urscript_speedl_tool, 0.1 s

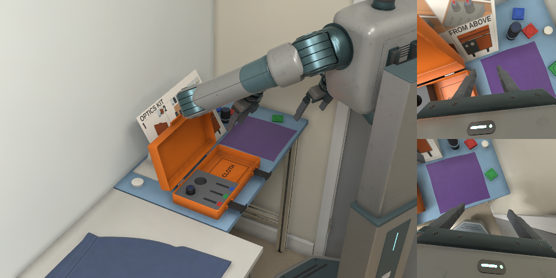R 411 1194 1873, -23 91 35, 83 0 56, 128. L 108 1228 1833, -30 92 26, 65 0 76, 62. Base. Camera 1337, 0 58 82, 100 0 0

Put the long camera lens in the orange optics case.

speedl(in_tool([0.001, 0.003, 0.002, 0.00, 0.00, 0.00]), a=5) # right
rq_move(0) # right
speedl(in_tool([0.051, 0.228, 0.019, 0.21, -0.12, -0.46]), a=5) # left
rq_move(128) # left
set_base([0.000, 0.000, 0.00])
